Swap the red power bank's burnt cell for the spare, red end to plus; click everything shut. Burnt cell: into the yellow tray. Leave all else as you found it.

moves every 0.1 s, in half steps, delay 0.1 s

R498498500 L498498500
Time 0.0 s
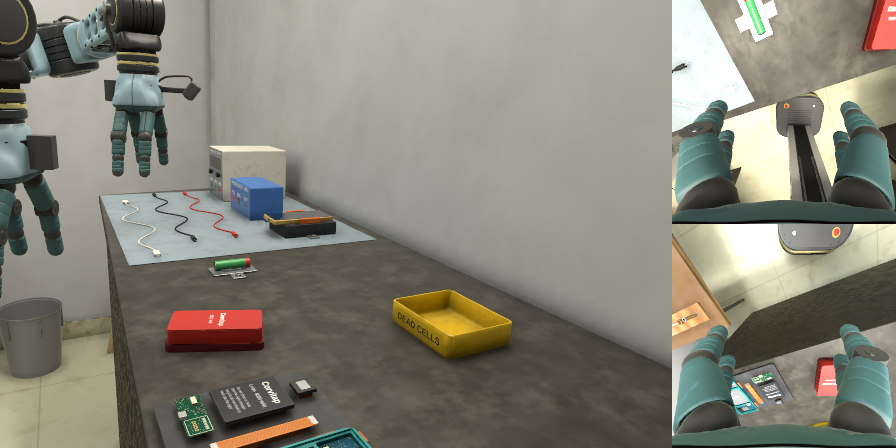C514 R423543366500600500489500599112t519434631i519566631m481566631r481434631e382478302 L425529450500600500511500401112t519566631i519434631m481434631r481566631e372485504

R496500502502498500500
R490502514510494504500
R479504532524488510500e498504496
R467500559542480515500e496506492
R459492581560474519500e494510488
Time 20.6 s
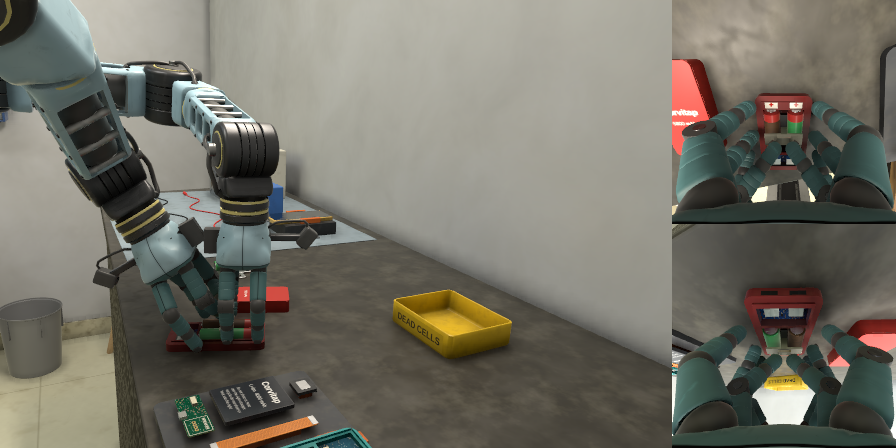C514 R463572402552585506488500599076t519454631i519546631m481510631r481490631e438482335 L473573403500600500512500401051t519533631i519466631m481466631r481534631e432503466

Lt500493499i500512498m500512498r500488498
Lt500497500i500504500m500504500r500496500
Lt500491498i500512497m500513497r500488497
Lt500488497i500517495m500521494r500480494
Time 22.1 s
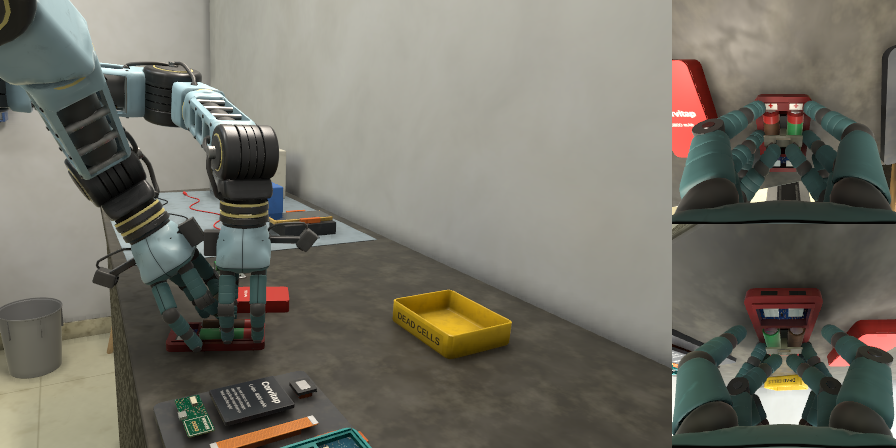C514 R463572402552585506488500599076t519454631i519546631m481510631r481490631e438482335 L473574403500600500512500401038t519528631i519473631m481471632r481528631e432503466

Li500505500m500501500r500499500
Lt500495500
Lt500495500i500505500
Lt500495500i500501500
Lt500493498i500511497m500512497r500488497
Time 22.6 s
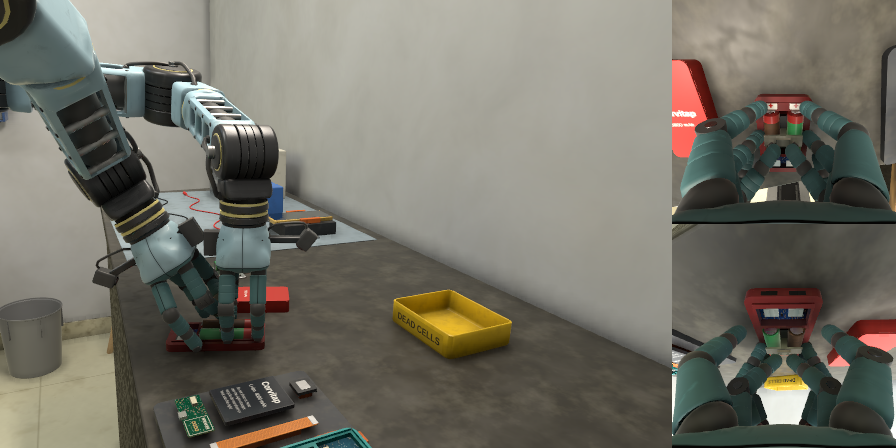C514 R463572402553585506488500599076t519454631i519546631m481510631r481490631e438482335 L473574403500600500512500401031t519523632i519475631m481470632r481528632e432503466

Lt500479491i500532486m500534487r500467487
Lt500467482i500548469m500549471r500452471
Lt500464479i500551464m500552466r500450466
hold
Rm500499500 Li500551463m500548469r500453468
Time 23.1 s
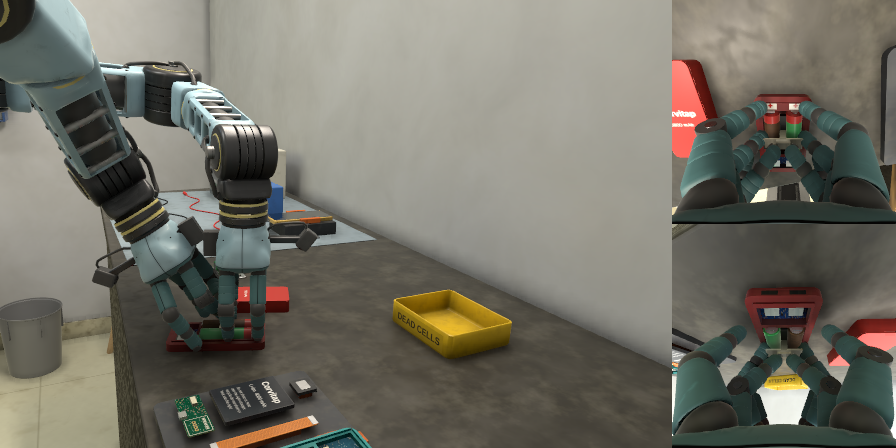C514 R463572402553585507488500599076t519454631i519546631m481510631r481490631e438482335 L473574403500600500512500401031t519523631i519475631m481475630r481523630e432503466

hold
hold
R498498498t500512500i500488500m500507500r500493500 L496502500t500480492i500531487m500528489r500473489
R498492498 L496498500t500500501i500500501m500501500r500499500
R498488498t500512500i500488500 L498496500t500502500i500498500m500498500r500502500
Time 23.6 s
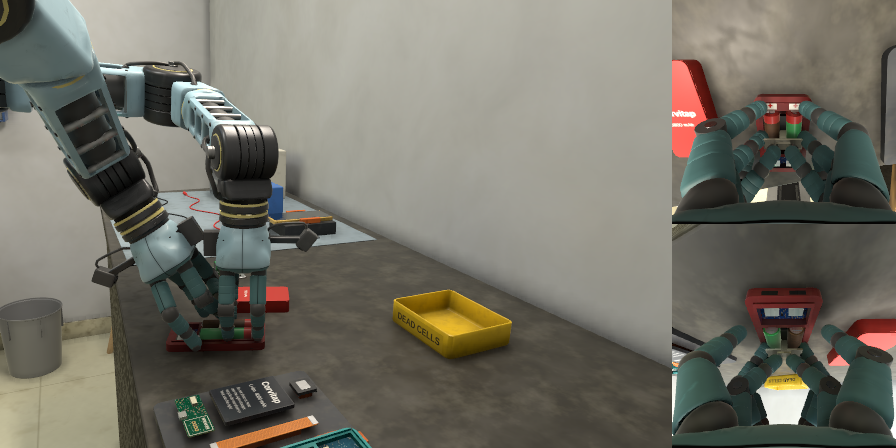C514 R463572402553585506488500599072t519456631i519544631m481510631r481490631e438482335 L473574403500600500512500401031t519523631i519475631m481475630r481523630e432503465

R494484498t500512500i500488500 L498494500t500505500i500495500m500496500r500504500
R488482498t500512500i500488500 Lt500512500i500488500m500490500r500510500
R480482496500500502500t500512500i500488500 Li500491500m500489500r500511500
R468484497498500512500t500511500i500488500 Lm500495500r500507500
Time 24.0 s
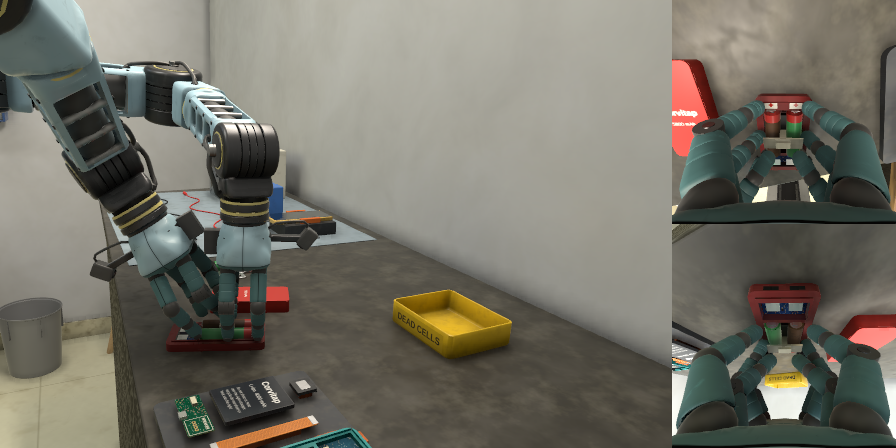C514 R462569401552585506488500599040t519473631i519529631m481517631r481484631e438480334 L473573403500600500512500401041t519528631i519471632m481470631r481529631e432503466

R456486495498500524500t500502499i500496499m500496499r500504499
R448492493495502540500t500506498i500489497m500488496r500512496e504502478 L498498498
R444496493495502550500t500502499i500497499m500498499r500502499e506512476
R452506495495500546500t500508498i500489497m500492497r500508497 L496496498
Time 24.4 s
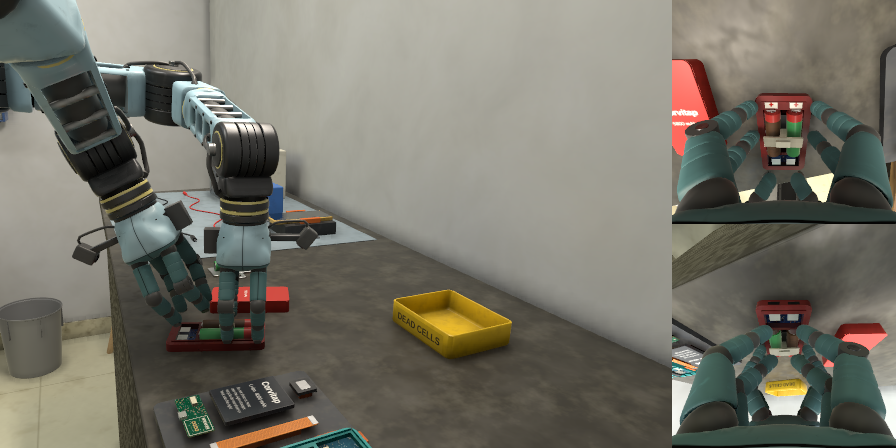C514 R455567401541591505488500599022t519481630i519519630m481513630r481487630e438479332 L473573403500600500512500401053t519535631i519465631m481464631r481535631e432503466

R464514497497500534500t500500501i500500501m500507502r500493502
R480526496t500502500i500495499m500497499r500503499 L496496500
R490532498500500508500t500497502i500504502m500507502r500493502 L498496500
R496530498
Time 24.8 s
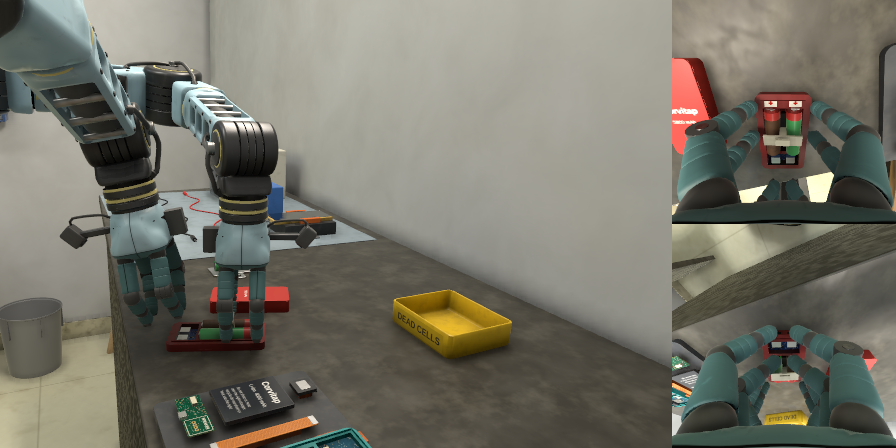C514 R448569400520598502488500599012t519485630i519514629m481512629r481488630e439483329 L473573403500600500512500401053t519535631i519465631m481464631r481535631e432503466

R498522498
R498516498
R498514498
hold
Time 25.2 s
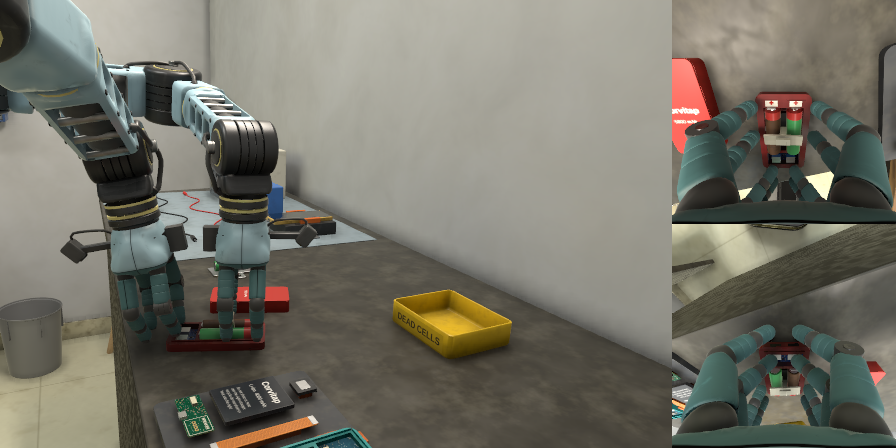C514 R448574400519598503488500599017t519484631i519516631m481516631r481484631e440486330 L473572403500600500512500401053t519535631i519465631m481464631r481535631e432503466

Rm500501501r500499501
R498508500
hold
Rr500498501
Lm500507501r500493501
Rm500502501 Lm500506501r500494501
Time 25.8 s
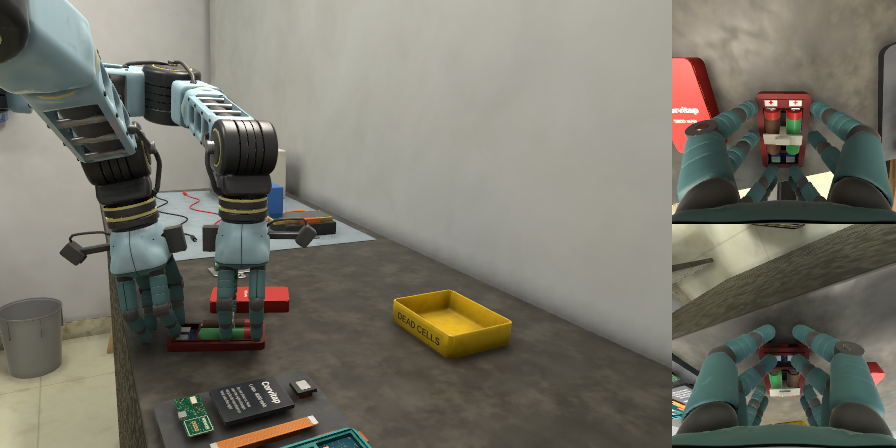C514 R448574400520598503488500599017t519483631i519517631m481516630r481484630e440486330 L473572403500600500512500401053t519535631i519465631m481464631r481535631e432503466

Rr500498502 Lm500506501r500494501
Rm500503502 Lm500507500r500493500
Lm500507500r500493500
Lm500508500r500493500
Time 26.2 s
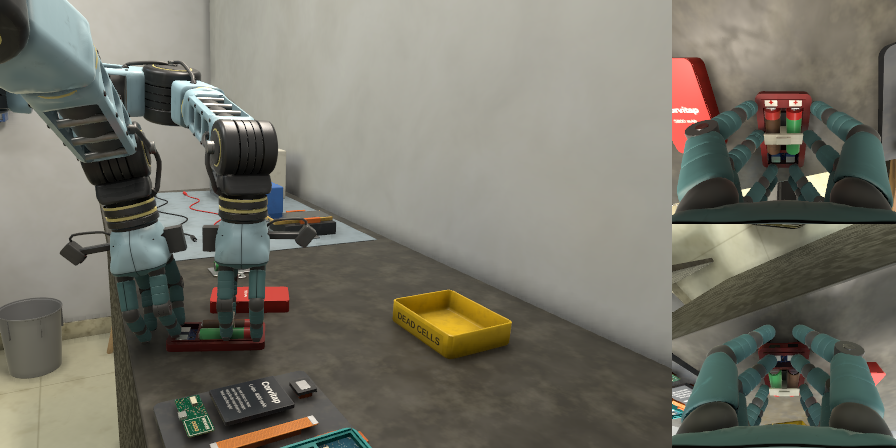C514 R448574400520598503488500599017t519483631i519517631m481516631r481484631e440486330 L473572403500600500512500401053t519535631i519465631m481471632r481529632e432503466

Lm500509499r500492499
hold
Rm500504501 Lr500492498
Lm500507498
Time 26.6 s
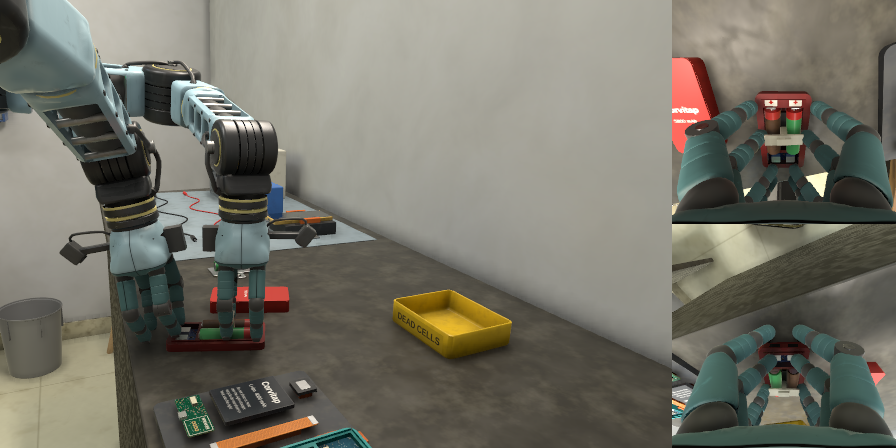C514 R448574400520598503488500599017t519483631i519517631m481515631r481484631e440486330 L473572403500600500512500401053t519535631i519465631m481473632r481527632e432503466

hold
Rr500497502
Rm500504502
hold
Rm500505502 L498498500
Rr500496502 L498494500
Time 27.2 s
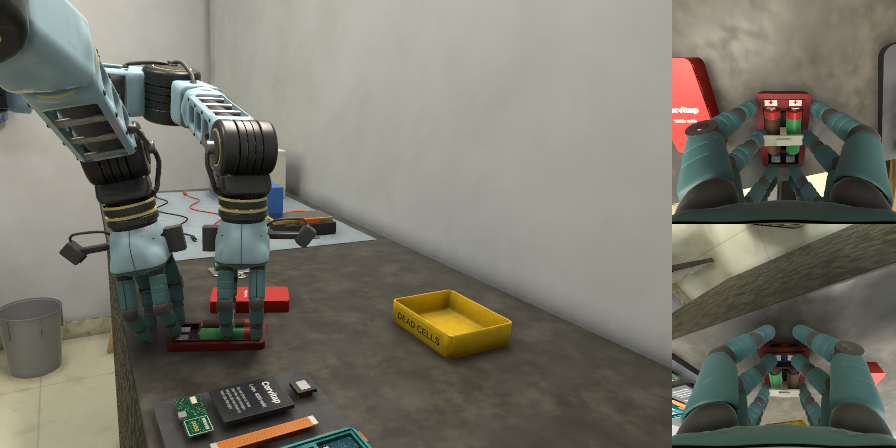C514 R448574400520598503488500599017t519483631i519517631m481516631r481484631e440486330 L473572403500600500512500401053t519535631i519465631m481473632r481527632e432503466

Rm500505501 L498486500
L500476500
L504470502
Rm500505501 L520474512
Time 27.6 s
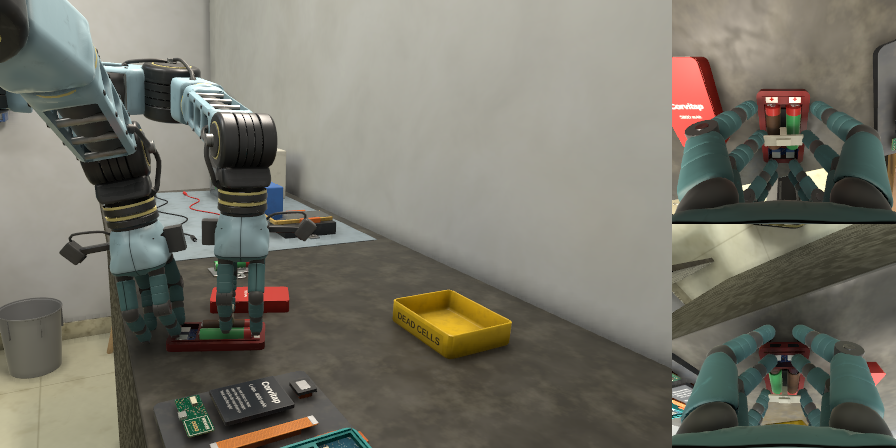C514 R448574400520598502488500599017t519483631i519517631m481516631r481484631e440486330 L473569403500600500512500401053t519535631i519465631m481473632r481527632e432502466

Rr500495501 L542484523
L569494537
L589500545
Rr500495502 L595502548
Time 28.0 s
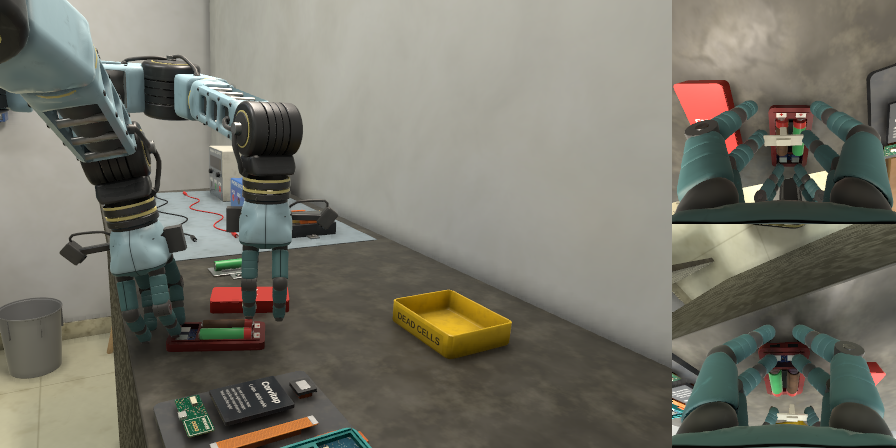C514 R448574400520598503488500599017t519483631i519517631m481517631r481484631e440486330 L482567407499600500512500401053t519535631i519465631m481473632r481527632e432501466

Rm500505502 L591506548
L571516537
L548526525
L524534514
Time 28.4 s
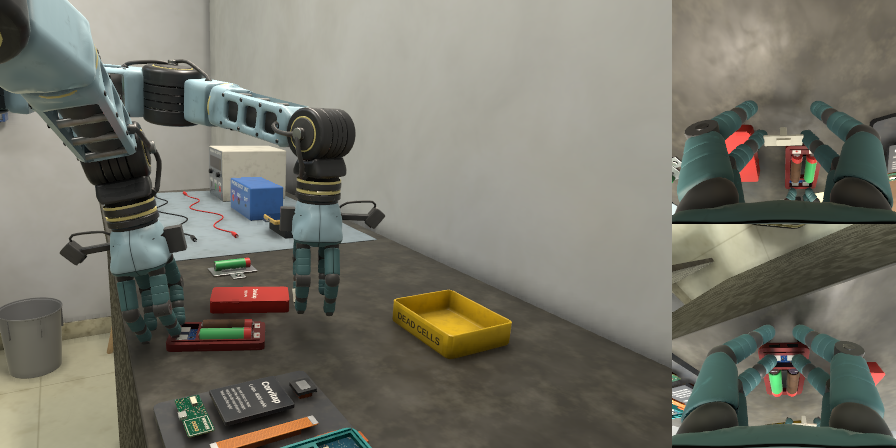C514 R448574400520598503488500599017t519483631i519517631m481516631r481484631e440486330 L496569415499600499512499401053t519535631i519465631m481473632r481527632e434503460

L508534506
L502528500
L498520500
hold
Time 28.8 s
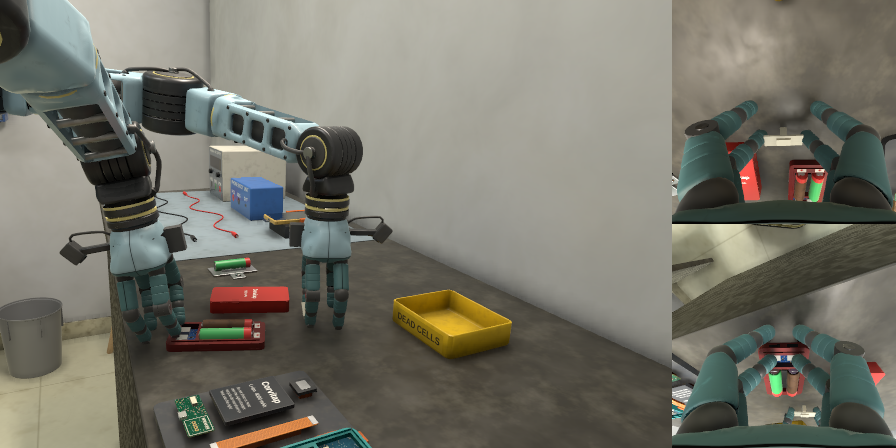C514 R448574400520598503488500599017t519483631i519517631m481516631r481484631e440486330 L499574416500600500512500401053t519535631i519465631m481473632r481527632e435506457

Rm500505502
Rr500495503
L500500498
Rr500494503
Rr500494502
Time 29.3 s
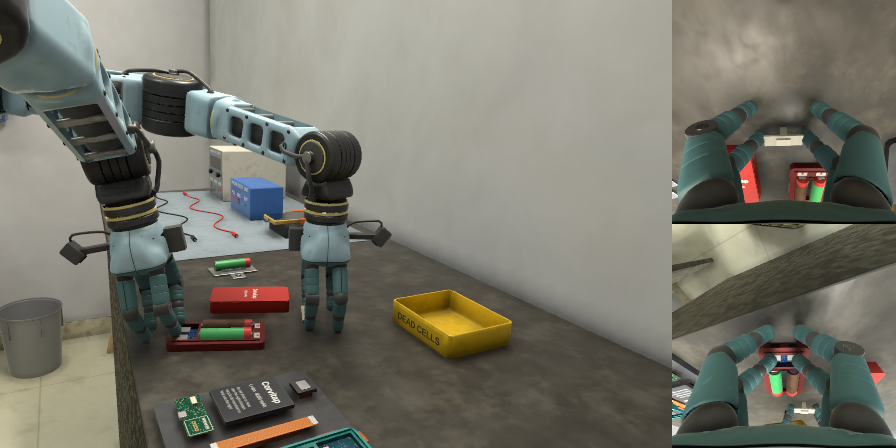C514 R448574400520598503488500599017t519483631i519517631m481517631r481484631e440486330 L499575416500600500512500401053t519535631i519465631m481473632r481527632e435507457

Lm500505499r500494499
Lm500502500r500498500
Lt500501500i500499500m500499500r500501500
Rr500494502 Lt500504500i500496500m500497500r500503500
Lt500506500i500494500m500495500r500505500
Lt500508500i500492500m500483499r500517499
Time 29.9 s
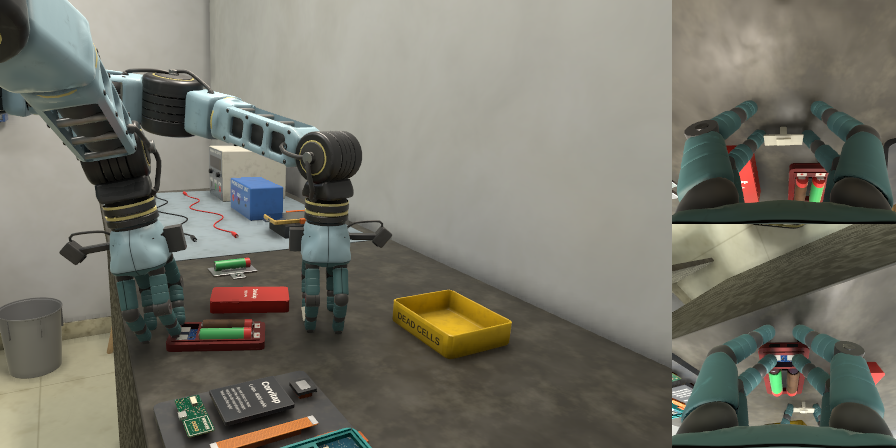C514 R448574400520598503488500599017t519483631i519517631m481517631r481484631e440486330 L499575416500600500512500401055t519536631i519464631m481471632r481529632e435507457

Lt500504500i500496500m500487499r500514499
Rr500493502 Lr500509499
L498496500m500497499
L498486500
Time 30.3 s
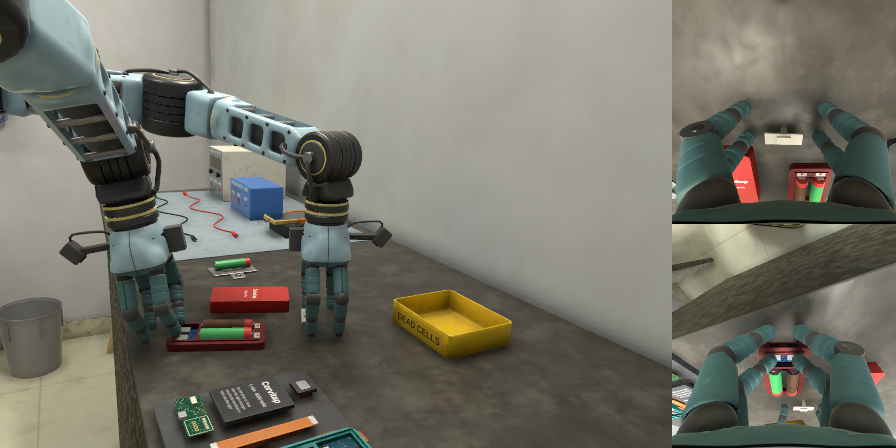C514 R448574400520598503488500599017t519483631i519517631m481517631r481484631e440486330 L499575416500600500512500401068t519542631i519458632m481458631r481542631e435507457

L498474500
L492462498500494500500
L484458496500486500500
L474466494500464500500
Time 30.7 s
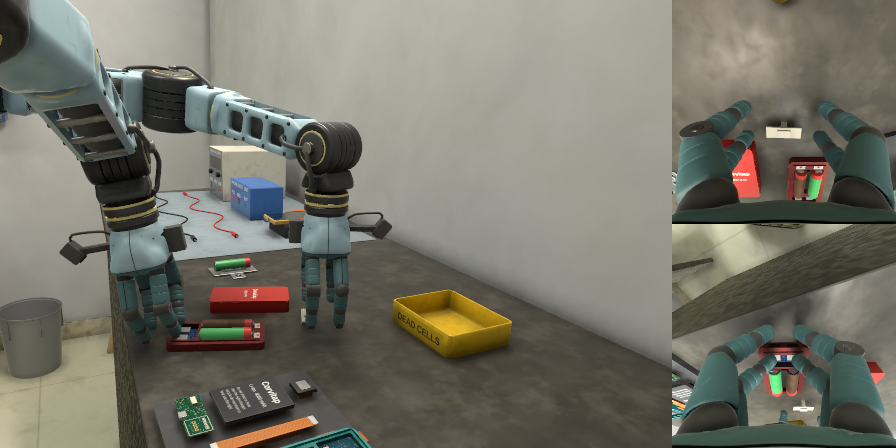C514 R448574400520598503488500599017t519483631i519517631m481517631r481484631e440486330 L498571416500600500513500401067t519542631i519458632m481458631r481542631e435505458

L464480493500442500500
L452490491500422502500e493482530
L446492489500412502500e489484532
L442492489500408502500
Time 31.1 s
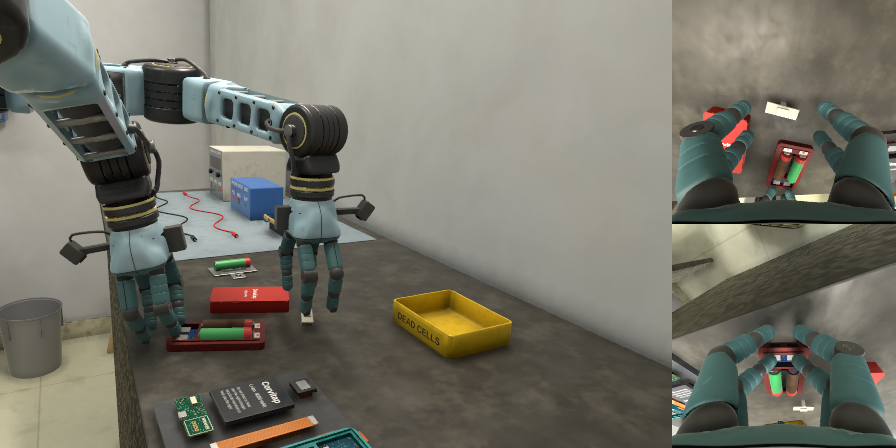C514 R448574400520598503488500599017t519483631i519517631m481517631r481484631e440486330 L493567415500600500542500409067t519542631i519458632m481458631r481542631e433502463

L440492487500406502500
L440492487500406502500
L444494489500408502500
L452496491500416502500
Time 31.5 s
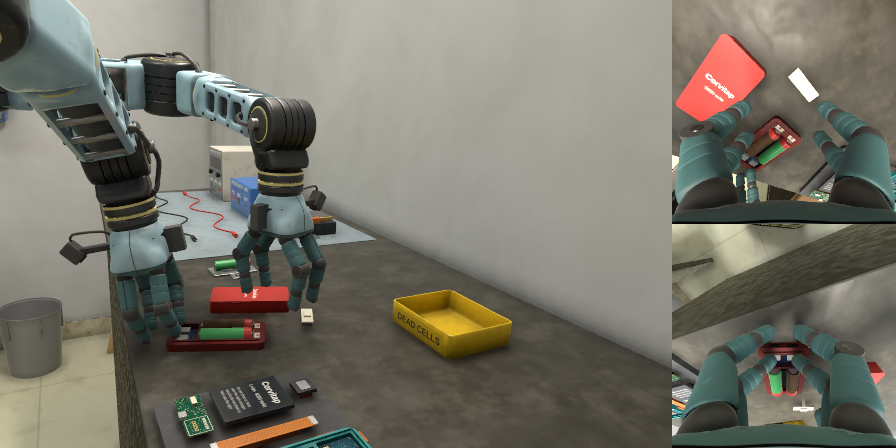C514 R447574400520598503488500599017t519483631i519517631m481517631r481484631e440485330 L482565413500600500584499447067t519542631i519458632m481458631r481542631e431500469

L460500493500428502500
Rm500505501 L456504493500438502500
L450508491500448502500
L452510493500460500500
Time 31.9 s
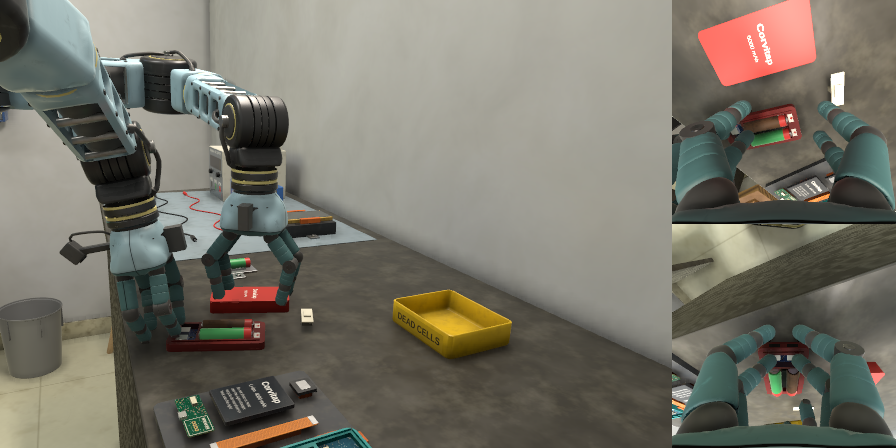C514 R448574400520598503488500599017t519483631i519517631m481517631r481484631e440485330 L474565411500600500600500491067t519542631i519458632m481458631r481542631e429499472

Rr500493502 L464510495500472500500
Rm500504501 L480506496
L492502498500494502500
hold
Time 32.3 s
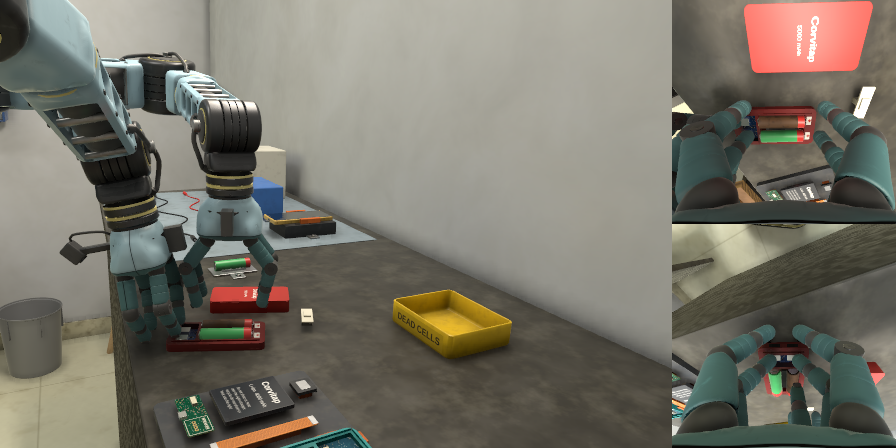C514 R448574400520598503488500599017t519483631i519517631m481517631r481483631e440485331 L467567410501600500599499511067t519542631i519458632m481458631r481542631e428499475

hold
L498510500
L496520500
L496526502
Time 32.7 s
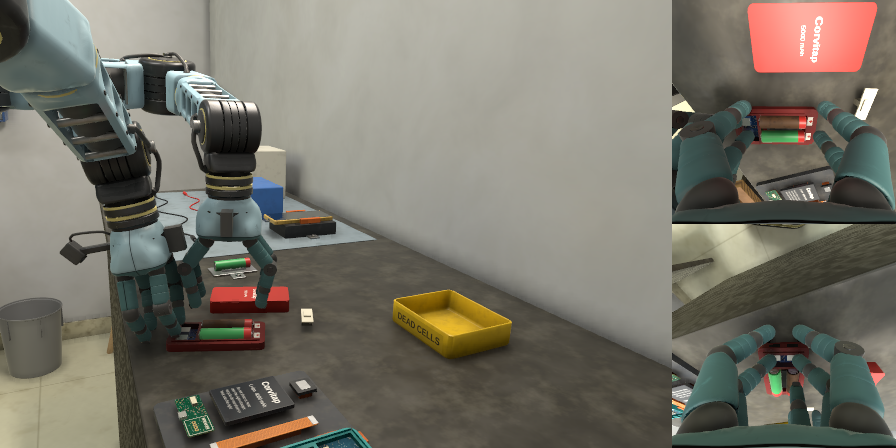C514 R448574400520598503488500599017t519483631i519517631m481517631r481483631e440485331 L467567410500600500599500511067t519542631i519458632m481458631r481542631e428500475

L496528502502498500500e502506498
L498524500e502504496
Rm500503502 L500520500e504502494
L500512498500500500500
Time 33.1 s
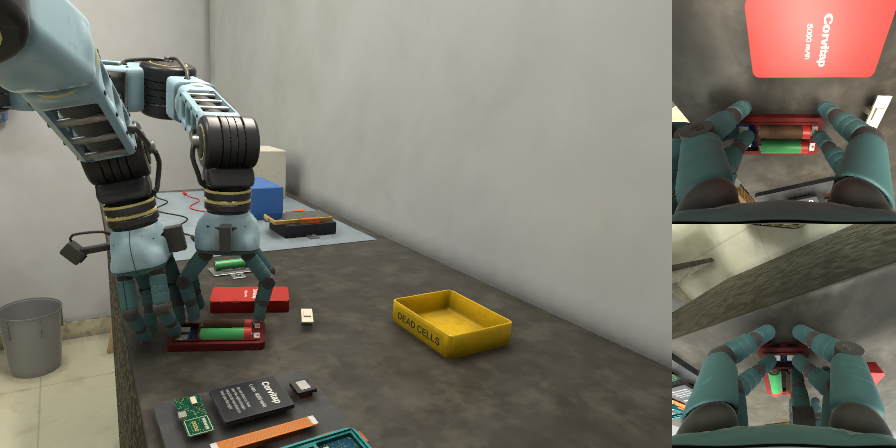C514 R448574400520598503488500599017t519483631i519517631m481517631r481483631e440486331 L467572411500600500599500512067t519542631i519458632m481458631r481542631e428501474

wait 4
Rm500504501
L500500498
Lr500499500
Rm500504501r500494502
hold
hold
Lt500496500i500504500m500505501r500495500
Rr500495502
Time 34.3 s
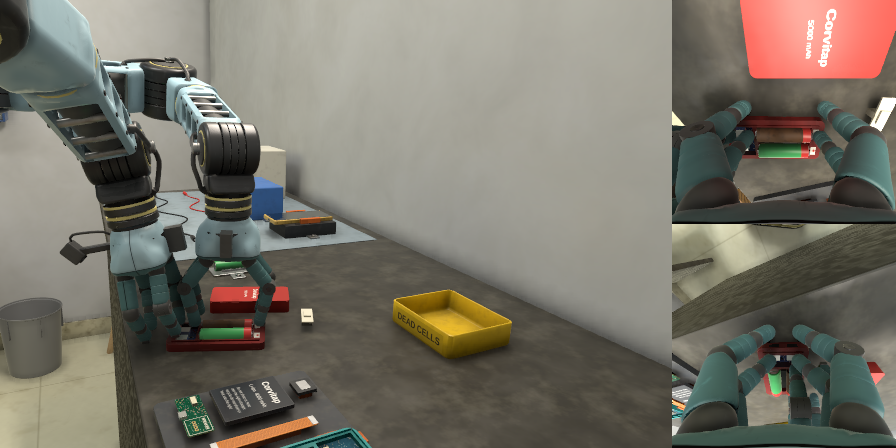C514 R447574400520598503488500599017t519483631i519517631m481517631r481483631e440486330 L467574411500600500599500512067t519542631i519458632m481458631r481542631e428501474

Lt500495500i500504500m500505500r500495500
Lt500495500i500505500m500500499r500501500
L500502500t500495500m500499500r500501500
Lt500499500i500501500m500502500r500498500
